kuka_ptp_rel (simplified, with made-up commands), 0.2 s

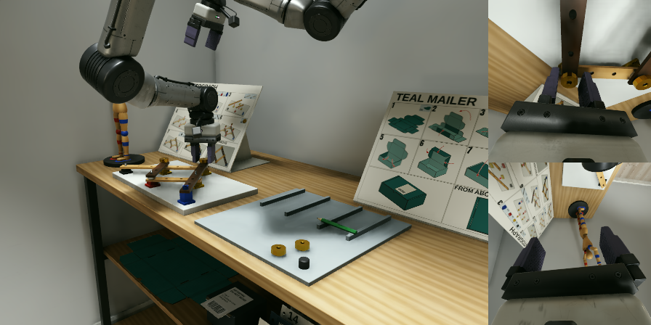R joints 54 -17 -57 73 39 -90 10, 494 237 396, 15 35 -93, -85 53 6, 94. L joints 9 28 -37 90 28 -81 18, 390 233 66, 0 0 -100, 25 97 0, 35. Torso joints 542. Camera -702 146 336, 97 -3 -25, -3 -100 -1

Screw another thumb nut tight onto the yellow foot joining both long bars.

L: PTP_REL {A1 -2.94, A2 -4.54, A3 7.11, A4 -0.27, A5 -4.89, A6 -2.61, A7 20.05}
